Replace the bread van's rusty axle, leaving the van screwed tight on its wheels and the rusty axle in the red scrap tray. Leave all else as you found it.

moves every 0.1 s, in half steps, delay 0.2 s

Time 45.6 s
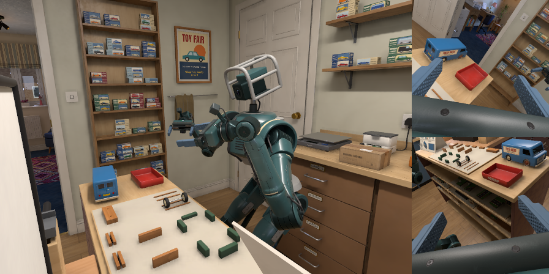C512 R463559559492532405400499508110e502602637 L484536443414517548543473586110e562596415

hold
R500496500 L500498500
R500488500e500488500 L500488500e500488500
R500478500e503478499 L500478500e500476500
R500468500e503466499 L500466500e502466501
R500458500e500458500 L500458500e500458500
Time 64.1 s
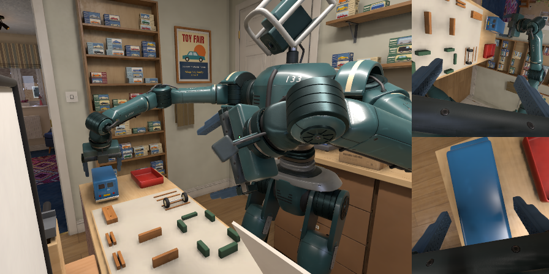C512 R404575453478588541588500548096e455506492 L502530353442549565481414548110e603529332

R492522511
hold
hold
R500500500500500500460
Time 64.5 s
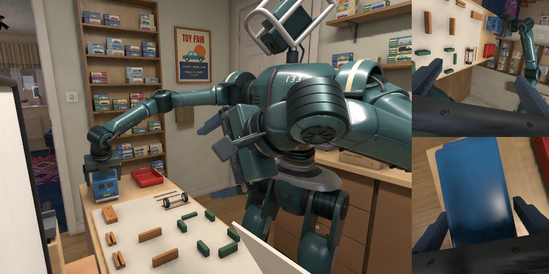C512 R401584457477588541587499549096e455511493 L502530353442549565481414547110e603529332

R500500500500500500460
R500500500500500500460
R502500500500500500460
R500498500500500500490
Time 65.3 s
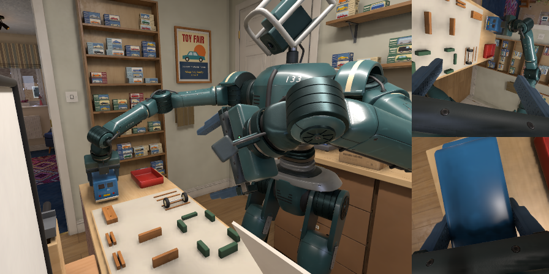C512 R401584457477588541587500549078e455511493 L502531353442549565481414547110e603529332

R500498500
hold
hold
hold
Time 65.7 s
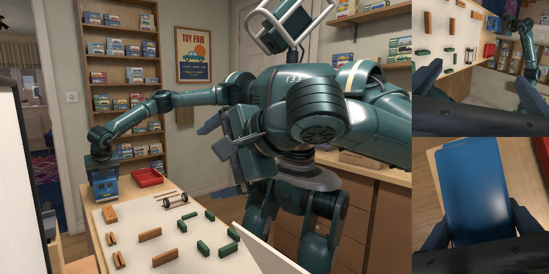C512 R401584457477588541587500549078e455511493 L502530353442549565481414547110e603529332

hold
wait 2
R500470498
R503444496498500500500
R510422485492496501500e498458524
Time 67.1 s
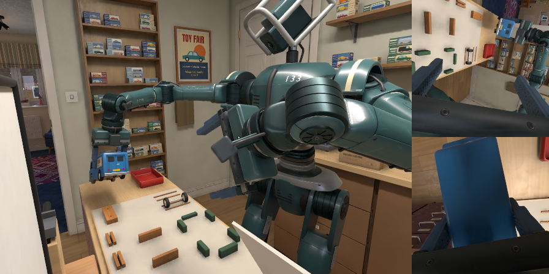C512 R419562434482598493576518563078e456503508 L501530353442549565480414547110e603528332

R580452397441472489500 L480498515529464482500
R581450401441472489500 L478498515531462482500
R581448401441472489500 L478498515531464482500
R583448401441472489500 L480500515531464482500
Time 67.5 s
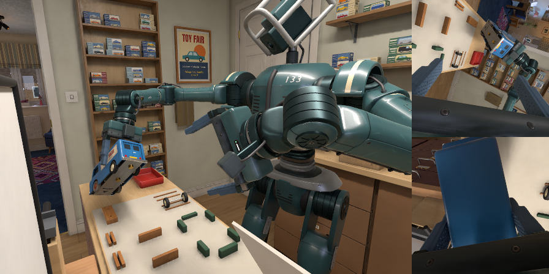C512 R436554412497587451565540565078e457505513 L497530355433543561464410525110e605530332

R581448405441474489500 L478498513531462482500
R578450410443476490500 L478498513533462483500
R573452420447476490500 L480498513531464484500
R558458434455480491500 L482498512526470486500
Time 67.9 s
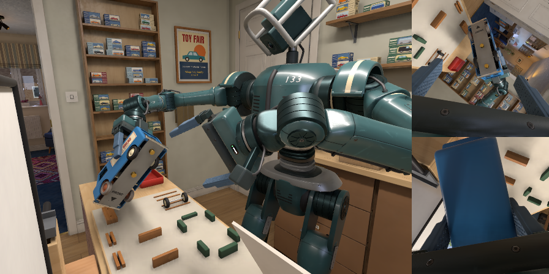C512 R454545392517558420556561556078e457513510 L492530358423540550450414491110e607529332

R542466452465488493500 L487498508522476487500
R522480473481494495500 L493500505513486494500
L499500504504494499500
L502500502
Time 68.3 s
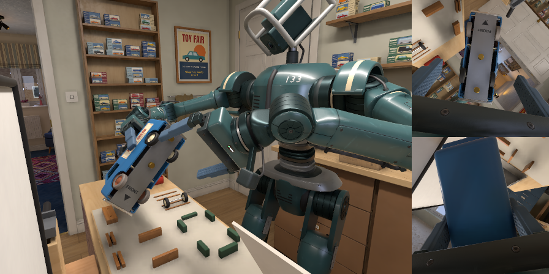C512 R466538378531531410553572544078e458525502 L488530360418539541446424465110e606526331

hold
L498500502
L482504510
L463512521500500498490
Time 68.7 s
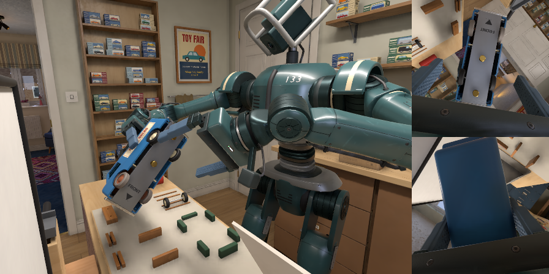C512 R468537376533527410553574542078e458526501 L488530361416539539447426459110e606526331

L443518532
L432522536500498500490
L434526535
L441526530
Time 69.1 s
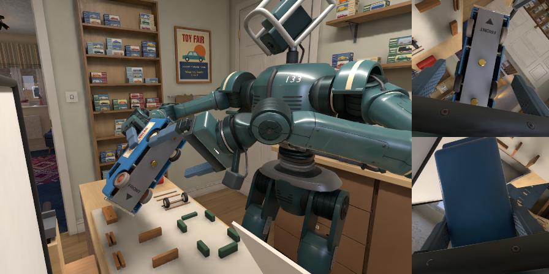C512 R468536376533527410553574542078e458526501 L480532365417540539446427459100e598528332

L454522522
L467516517
L482508510
hold
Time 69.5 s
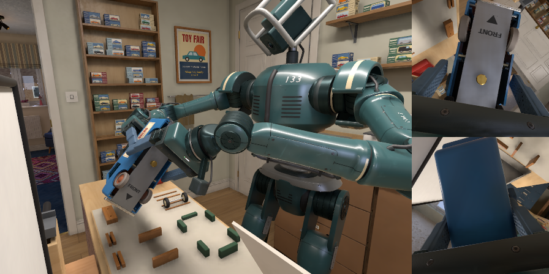C512 R468536376533527410553574542078e458526501 L467538371417539539446427458096e585531336

hold
L502498500500500500460
L502498500500500500460
L502498500500500500460
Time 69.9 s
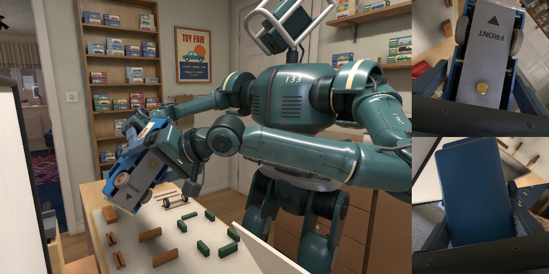C512 R468536376533527410553574542078e458526501 L465539372416539538446427458096e583531337

L502498500500500500460
L502500502500500500490
L502500502500500500490
L502500502500500500490
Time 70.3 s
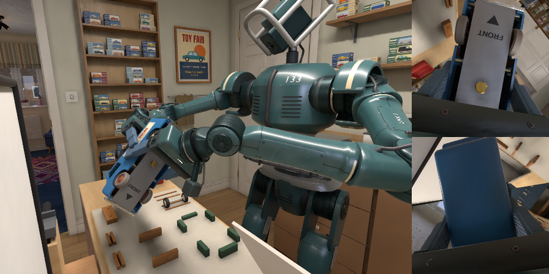C512 R468537376533527410553574542078e458526501 L465539372416539538446427458078e583531337

hold
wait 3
R500496500496500499526
hold
hold
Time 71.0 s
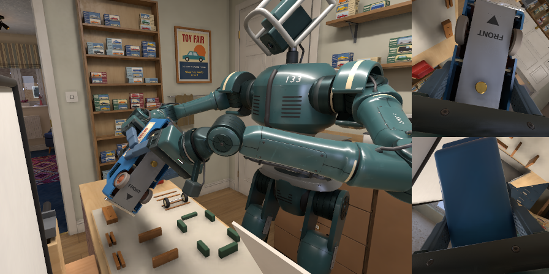C512 R468537376534527410553574542078e458526501 L465539372416539538446427458078e583531337

hold
R504504501500500500500
hold
R498498514500500500506
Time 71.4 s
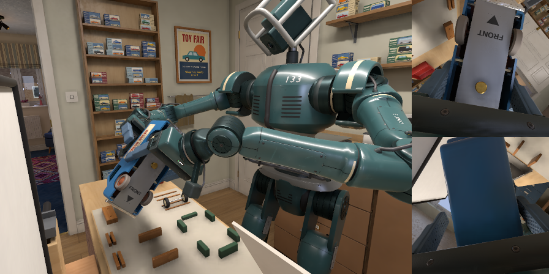C512 R468536376533525409554574540104e458526501 L465540372417540538446427459078e583531337

R491492535
R479486558502500502500
R472480577503498505500
R466482580507494509500 L506496503495506505500
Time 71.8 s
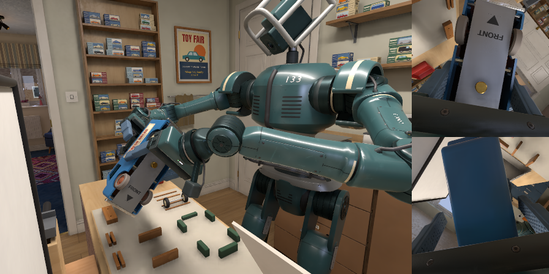C512 R466535381533526409554574540110e458526504 L465540372417540538446427459078e583531337

R463490571512490514500 L515500510486518510500
R461496559517486521500 L524506518476532515500
R460498549521486525500 L529510524467540519500
R461502545521486525500 L530512527462544523500
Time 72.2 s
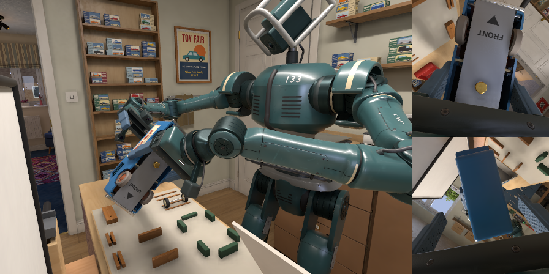C512 R458532397535535413545575548110e460522516 L467540374419539543446421470078e584532337

R463502543521486523500 L532512527462546523500
R463502543521486523500 L534512527462546523500
R461502543521486525500 L534514527462546523500
R464502541519486523500 L535514525462544523500
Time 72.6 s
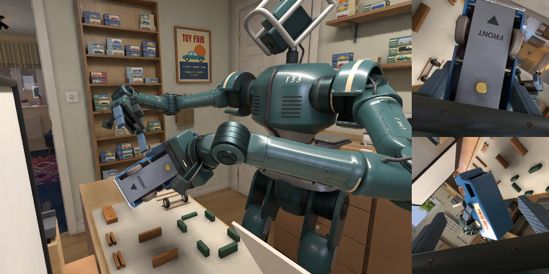C512 R450532406536554424525573563110e459516517 L473544379429542557457410512078e585535338

R468500538517486521500 L535514523461544520500
R476500527512490516500 L535516523461546520500
R488500512 L535514523462546523500
L535516523462546523500
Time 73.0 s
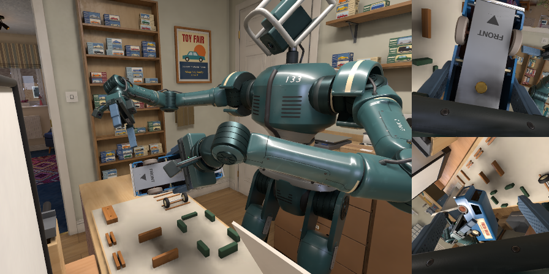C512 R442532415533569435506567574110e458512516 L481548385443550565483415550078e585536338

L533516521461546520500
L532516519461544520500
L532518517462544523500
L530522515462546523500
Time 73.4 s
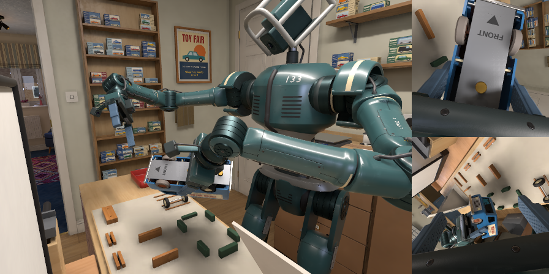C512 R441533416532570436504566575110e458512515 L488552390457562566518435574078e583535338

L527524512463544521500
L523526511463542519500
L517528507465538519500
L512532502469536518500
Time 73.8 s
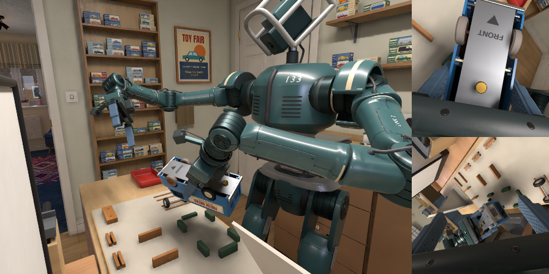C512 R441533416532570436504566575110e458512515 L494558393467574558553464577078e582533338

L508540499469536516500
L505540497471534516500
L503534496474528514500
L500522498482520510500
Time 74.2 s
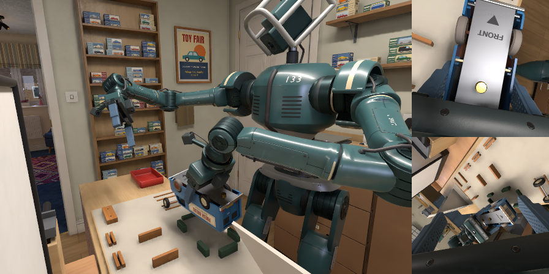C512 R441533416532570436504566575110e458512515 L496567393471583547576490564078e580533338

L500506498
L500498498
hold
hold
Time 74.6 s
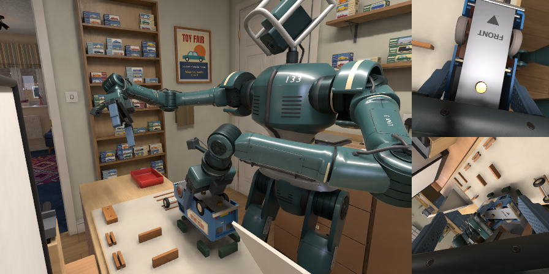C512 R441533416532570436504566575110e458512515 L496572393472586542584501555078e579533339

hold
hold
R502500502
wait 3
L502510502502500502500
L500526502503500505500
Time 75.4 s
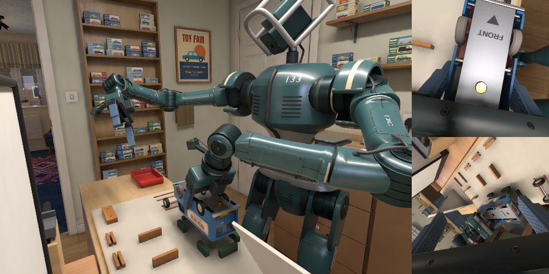C512 R441533416532570436504566575110e458512516 L496572393472586542584501555078e579533339

L502532500
L500526500
L500520500
L502514500
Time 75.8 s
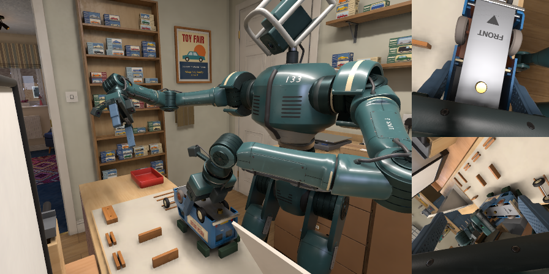C512 R441533416532570436504566575110e458512516 L496577393470585544584501555078e581536340

L502506500
hold
hold
hold
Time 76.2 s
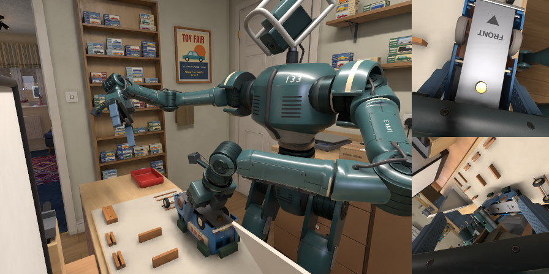C512 R441533416532570436504566575110e458512516 L495581393470585543584501555078e581538341

L502498500
L502496500
hold
L502496500
hold
hold
L502496498502498500520
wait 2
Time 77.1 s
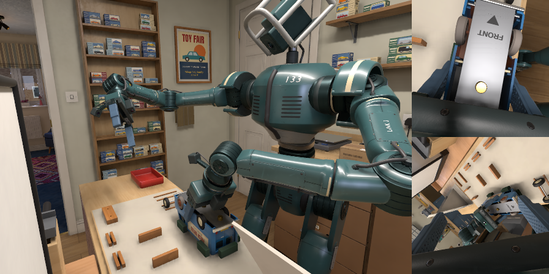C512 R441533416532570436504566575110e458512516 L496581393470585543584502555078e581538340

L500502500
hold
hold
R511506496506502501460 L505488495
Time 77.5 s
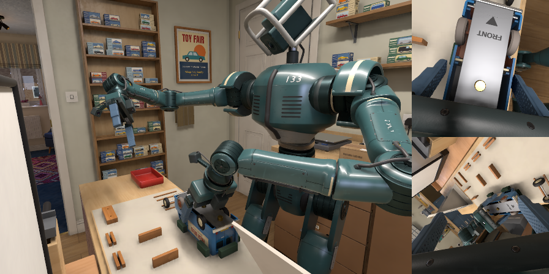C512 R441533416532570436504566575110e458512516 L496581393470585543583501555098e581538340

R532518487516506500460 L511468483
R554528478524512502460 L519448468500500500503
R569536470532518503460 L529434456
R580540467536520503460 L539436443500500500460
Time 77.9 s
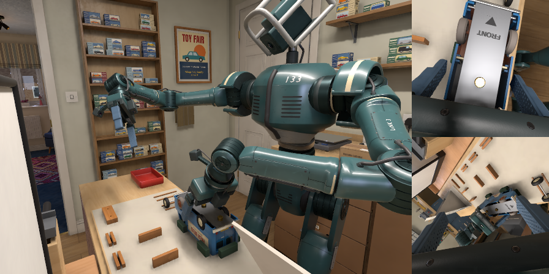C512 R444534415531573440506562578100e458511515 L497578392470585543583501555098e583536339

R582540468538522504460e486478441 L545450430502500500500
R582540468538524506460e488480431 L550464424
R582540468535524507460e490484416 L552474421504500503500
R582540468533524507466 L552478421e570478488
